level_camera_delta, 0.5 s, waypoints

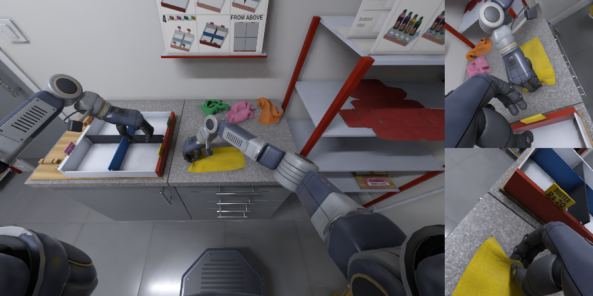R -127 619 416, 3 100 1, -100 3 0, 0, tips 17 46 119, 23 59 124, 5 54 122, -10 40 58, -21 40 53. L -296 449 389, 0 100 0, -97 0 -26, 30, tips 15 -24 124, 24 -69 126, 6 -69 125, -10 -40 66, -21 -39 60. Base. Head 0 52. Camera 633, 0 79 61, 100 0 0

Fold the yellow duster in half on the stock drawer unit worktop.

R504506500500500499500t502523488i498481493m500487494r500502498l500501499 L500500501500500500499t500500500i500500500m500501500r500500500l500500500 B500500500
